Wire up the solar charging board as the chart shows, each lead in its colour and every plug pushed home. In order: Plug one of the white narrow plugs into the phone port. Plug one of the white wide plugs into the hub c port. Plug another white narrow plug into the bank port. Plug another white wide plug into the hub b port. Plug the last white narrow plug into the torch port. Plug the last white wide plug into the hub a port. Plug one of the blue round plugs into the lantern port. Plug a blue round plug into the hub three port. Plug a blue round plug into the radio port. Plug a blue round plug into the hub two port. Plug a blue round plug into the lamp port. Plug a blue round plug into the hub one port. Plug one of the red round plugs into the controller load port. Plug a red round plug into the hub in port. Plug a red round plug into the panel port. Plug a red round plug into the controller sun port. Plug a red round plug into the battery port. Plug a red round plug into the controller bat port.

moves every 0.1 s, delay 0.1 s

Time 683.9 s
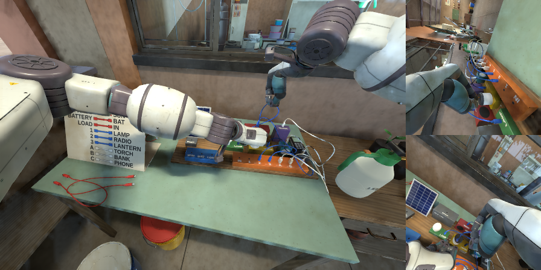C542 R559565364500600500515500599000t524549634i528565636m509556579e646530268 L551609365522568570403510521000t519454653i526440654m509445584e405535331

Lt503493499i499500500m500500498
Lt504489497i501506498m500499498
Lm500499498
Lt503498499i500499500
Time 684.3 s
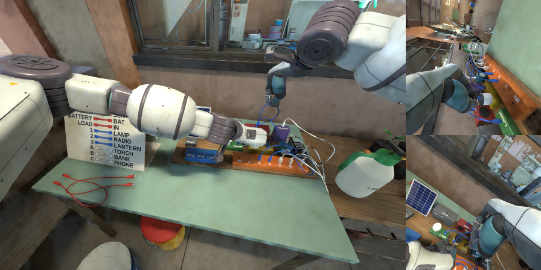C542 R559565364500600500515500599000t524549634i528565636m509556579e646530268 L551609365522568570403510521000t519452653i525438654m509445581e405535331

Lt503499500i500498501m500501504
Lt503496499i501500500m500501507
Lm500501505
Lt502496499i500502499
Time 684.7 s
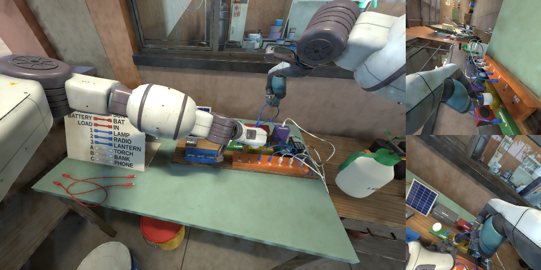C542 R559565364500600500515500599000t524549634i528565636m509556579e646530268 L551609365522568570403510521000t520452653i526436655m509446586e405535331

hold
hold
Lt502497499
hold
